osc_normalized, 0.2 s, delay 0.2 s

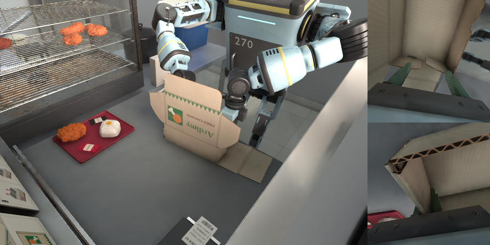R 570 -71 26, 38 5 -92, -13 99 0, 11. L 498 152 87, -3 -1 -100, -99 -13 3, 85. Base. Camera 1104 442 630, -60 -51 -61, -66 75 3

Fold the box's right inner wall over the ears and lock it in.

[0.003, 0.001, 0.003, -0.006, -0.008, -0.004, 0.85, 0.000, 0.000, 0.000, 0.000, 0.000, 0.000, -0.56, 0.000, 0.000, 0.000]
